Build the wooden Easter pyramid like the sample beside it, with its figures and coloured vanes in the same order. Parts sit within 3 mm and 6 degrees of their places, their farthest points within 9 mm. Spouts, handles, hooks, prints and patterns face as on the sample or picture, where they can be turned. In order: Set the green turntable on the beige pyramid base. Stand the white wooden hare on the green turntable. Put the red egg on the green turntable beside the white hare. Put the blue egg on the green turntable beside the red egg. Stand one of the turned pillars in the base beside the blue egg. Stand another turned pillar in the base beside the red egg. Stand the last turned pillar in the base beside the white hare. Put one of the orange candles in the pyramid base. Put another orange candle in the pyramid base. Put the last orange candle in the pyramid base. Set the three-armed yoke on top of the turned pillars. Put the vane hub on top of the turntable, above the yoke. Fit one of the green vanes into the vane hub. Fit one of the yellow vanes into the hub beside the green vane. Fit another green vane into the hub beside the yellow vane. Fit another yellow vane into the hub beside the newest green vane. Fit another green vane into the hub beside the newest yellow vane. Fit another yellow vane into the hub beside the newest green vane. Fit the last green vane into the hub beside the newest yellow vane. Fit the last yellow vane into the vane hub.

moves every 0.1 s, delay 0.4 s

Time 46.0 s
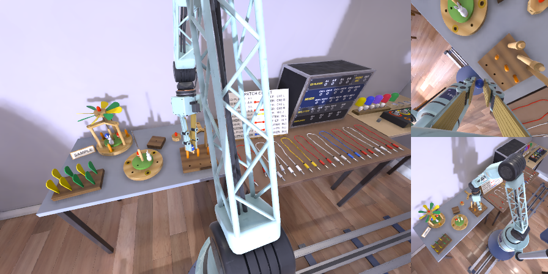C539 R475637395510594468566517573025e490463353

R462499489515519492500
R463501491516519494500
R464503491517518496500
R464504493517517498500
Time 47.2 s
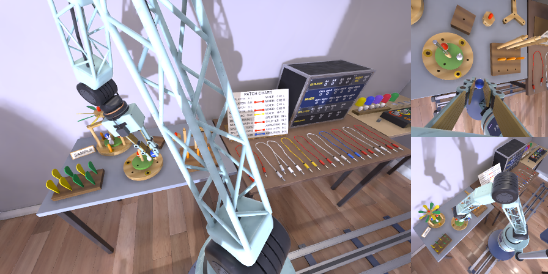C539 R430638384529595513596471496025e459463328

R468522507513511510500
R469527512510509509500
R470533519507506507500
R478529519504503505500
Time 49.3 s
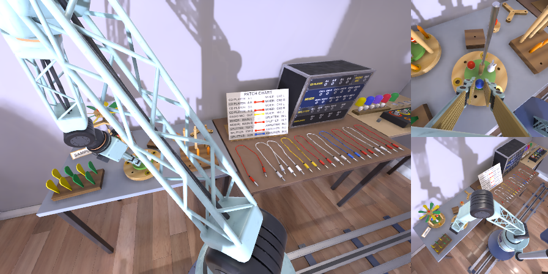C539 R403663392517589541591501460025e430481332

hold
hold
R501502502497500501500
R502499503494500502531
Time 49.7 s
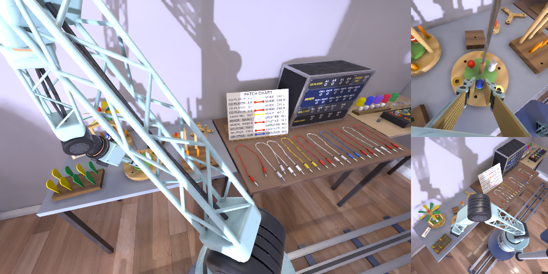C539 R403665392519588544591501460025e427482332

R502499503495499502500
hold
hold
hold
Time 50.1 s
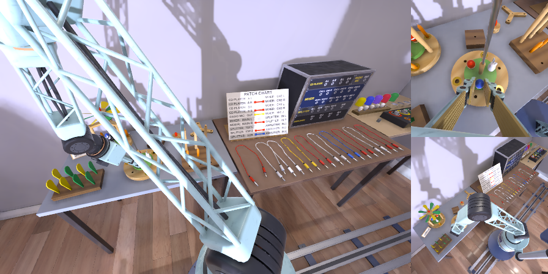C539 R403665392518589542591501460025e430481333

hold
hold
hold
R499497499
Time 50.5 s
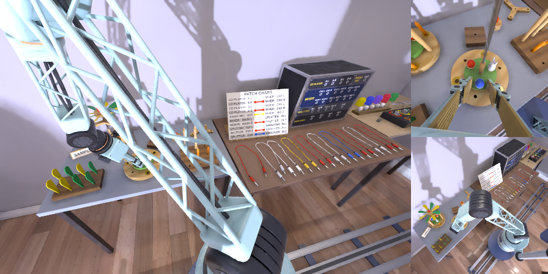C539 R403665393516591539592501460054e431481334

R499493498
R498484493
R499475489
R509466483500501501500
R523460481499503501500
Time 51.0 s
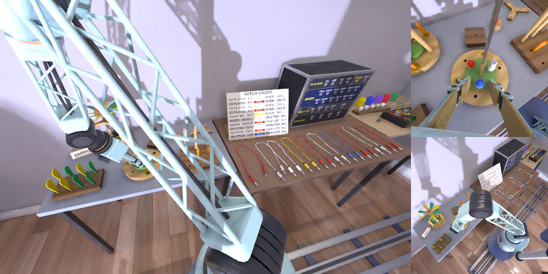C539 R403663392516590539592501460057e432480333

R538459488496508503500
R547460500494512505486
R551466513493515506500
R548470521492516506500
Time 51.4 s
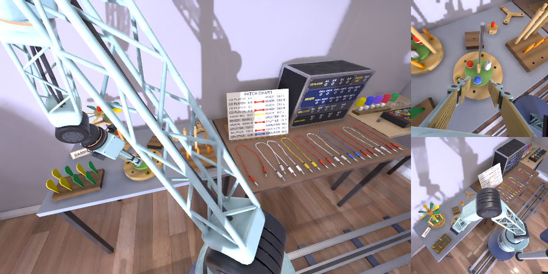C539 R407650386515591539591502459057e442470324

R544476528492515505500
R541479532492514505500
R538482533493514505500
R537485536493514504500
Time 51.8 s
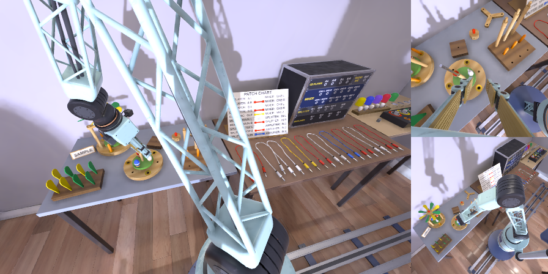C539 R426635389513595529582506443043e467458323

R535488536493513504500
R535492537493513504500
R535494538493513505500
R535497539494512504500
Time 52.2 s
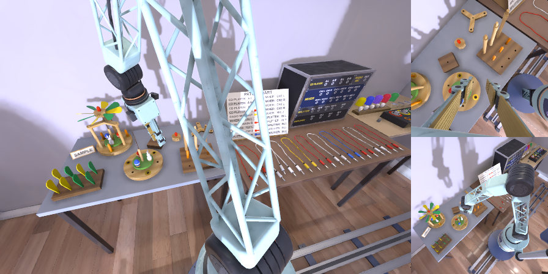C539 R442627403508599515569505427043e482455329

R536499539495509503500
R533502535497506501500
R524504524
R513503511502501499500
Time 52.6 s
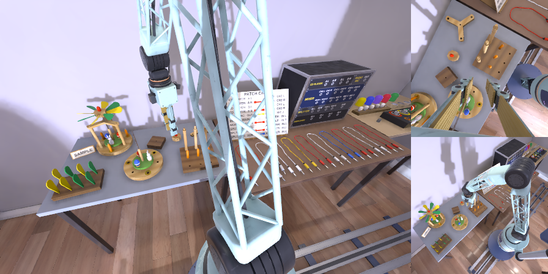C539 R456624419501600502554501416043e491457340

R504502502
R501501500
hold
R500500500500500499500
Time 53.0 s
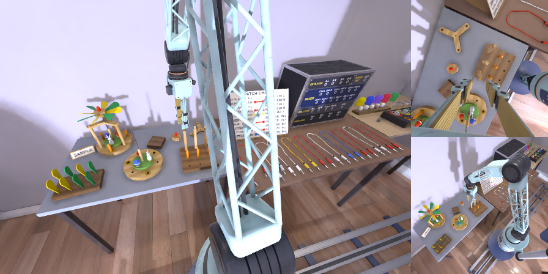C539 R466625429499600498549499413043e496460349

hold
hold
hold
hold
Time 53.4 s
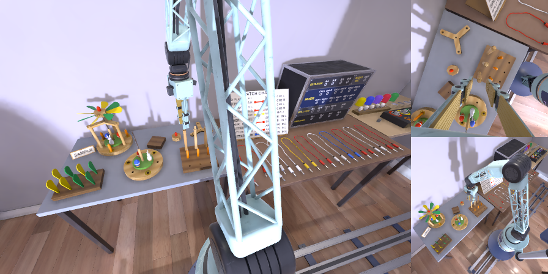C539 R467625429500600499549500413043e496460348

R500508500
R500517500
R499528500
R499532499
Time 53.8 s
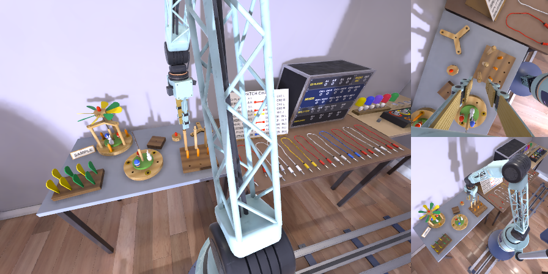C539 R467625429500600499549499413043e495460349

R500530499501500500500
R500522499501500500466
R500511499
R500505500
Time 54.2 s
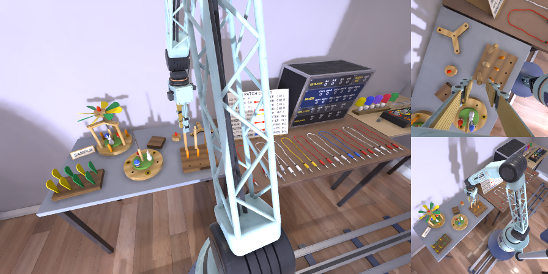C539 R466634429500600499549499413043e494463353

hold
R500500500
hold
hold
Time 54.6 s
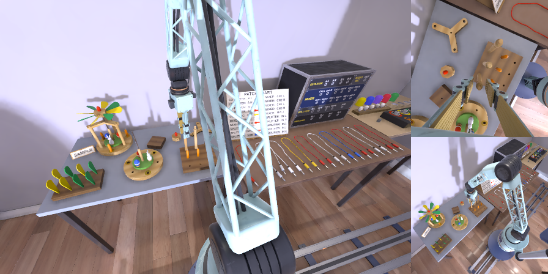C539 R466642429500600499549499413025e491466359

R500497500
R500493500
R499481500
R497470498500499500500
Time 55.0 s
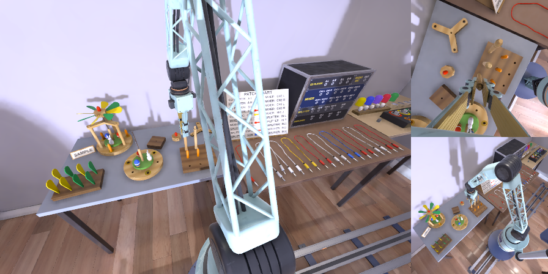C539 R466642429500600500549499413016e491466358

R487461488499493501500
R475461476498485501500
R465467464497475502500
R459475457496467503500
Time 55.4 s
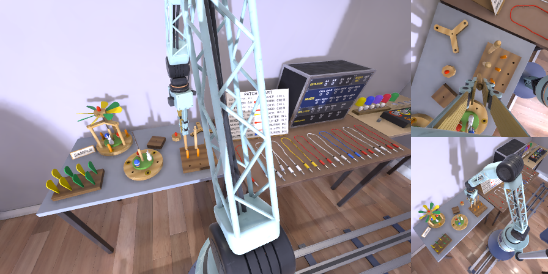C539 R466635429500600500549500413016e493463353

R456483453496462504500
R453488452496461504500
R451494453497461504500
R449499455498460504500
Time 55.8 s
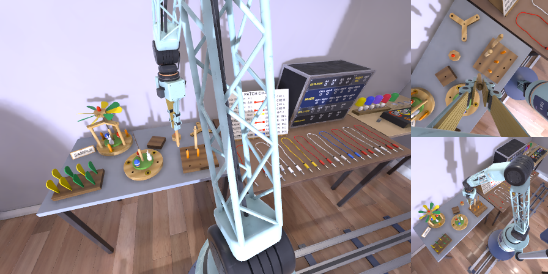C539 R453621415499600498575499434016e492457338

R447505458499460503500
R445511462501461502500
R443520470502462502500
R444526479502464501500
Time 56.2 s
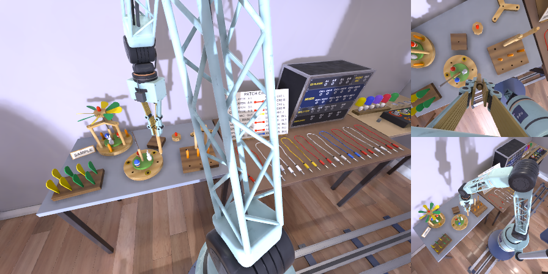C539 R433617396498600496599501484016e486454328

R450532493501472501500
R457534503501482501500
R473527508501491502500
R487516507
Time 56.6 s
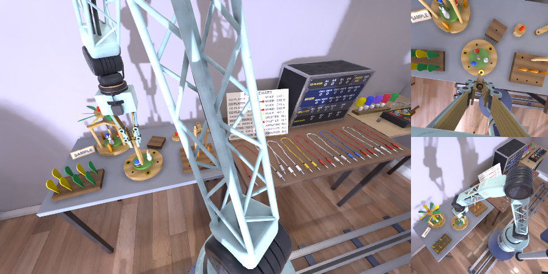C539 R411624383501600499593499538016e471457326

R496505504
R499502502500500502500
hold
hold
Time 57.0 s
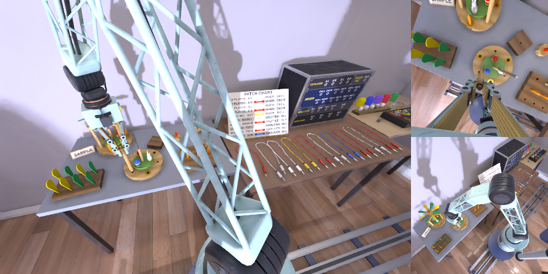C539 R398634385502600500585498553016e459464332

hold
hold
hold
R500505500
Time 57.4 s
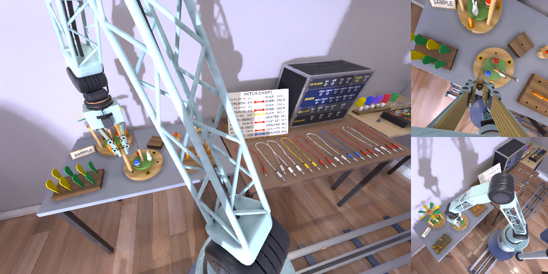C539 R398635385500600500585500553016e459464332

R500510500501500499500
R500513500
R500512500
R500512500
R500513500
R500516500
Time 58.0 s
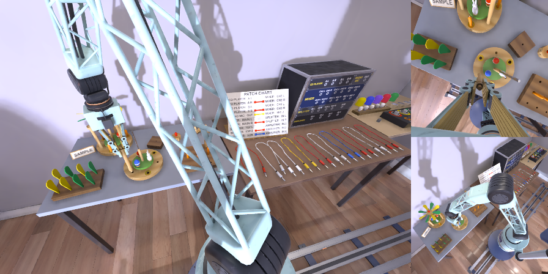C539 R398638385501600500585499553016e457466333

R500517500
R500518500
R501520499
R501521499
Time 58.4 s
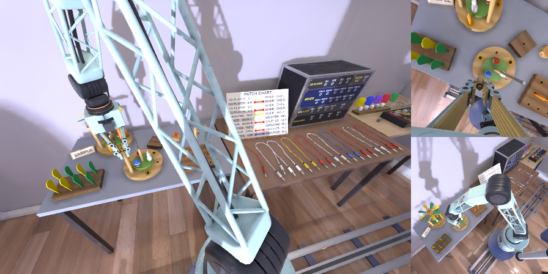C539 R398640386501600501585498553016e455467335

R501521499
hold
hold
hold
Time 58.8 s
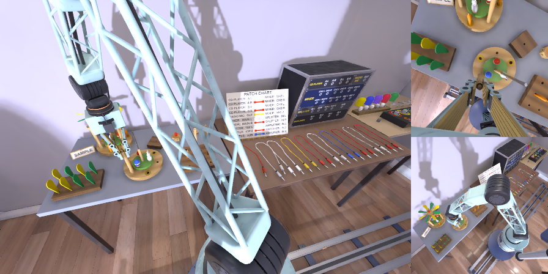C539 R397641386501600501585499553016e455467335

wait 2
R501513499
R502509499500500500500
R502505499500500501500
R501502499500500501530
R500501500
R500501500
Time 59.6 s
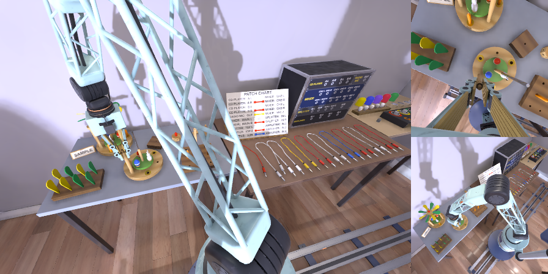C539 R398642386501600501585499553016e455467335

hold
hold
hold
hold
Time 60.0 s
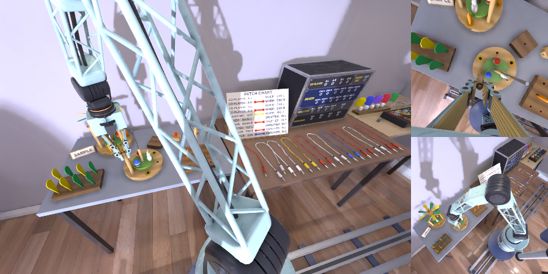C539 R398642385499600502585499553016e456466334

hold
R500497500
R500493500
R500483500
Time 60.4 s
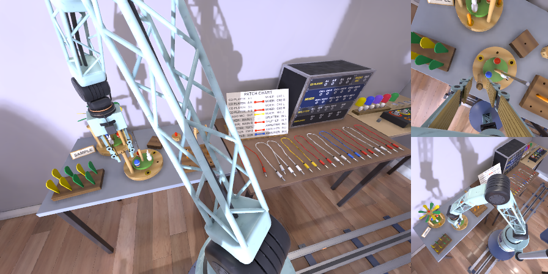C539 R398642385500600501585500553046e456467335

R501473500
R503462501
R509456503500502500500
R523455509499509499500
R538459516498517499500
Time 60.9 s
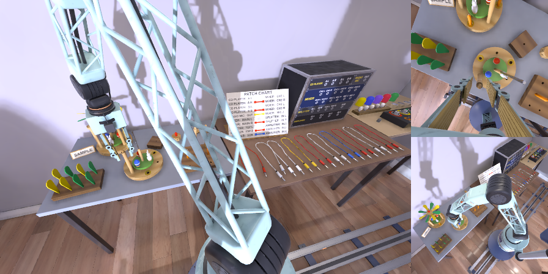C539 R398639385500600501585500553046e458465333

R551473524497525499500
R558487527497529498496
R561500530498531498500
R561507531499532497500
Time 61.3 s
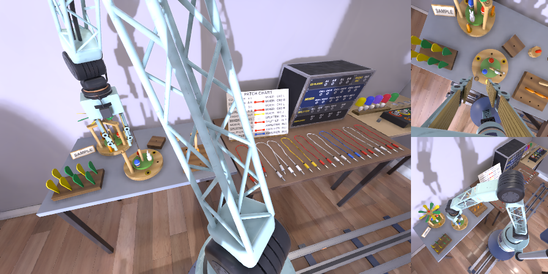C539 R405619388499600502589500546046e473457325

R560511532499532497500
R559514533500532496500
R559515534501532496500
R558515534502531497500
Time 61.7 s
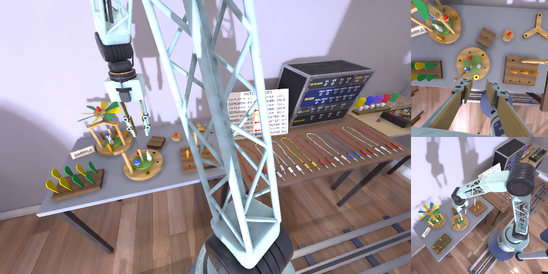C539 R428614399499600498600501506042e485455329

R557515535502531497500
R556513536502529497500
R553511536503522497500
R548509532502514497500
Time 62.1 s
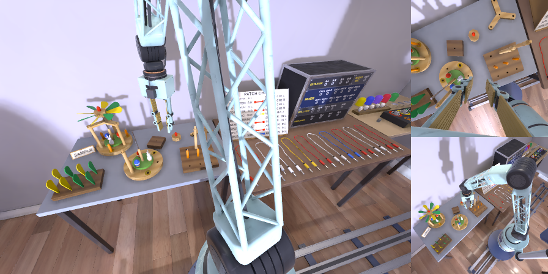C539 R452619413499600496592499461042e493456339

R533506522502507497500
R518503513
R507502504
hold
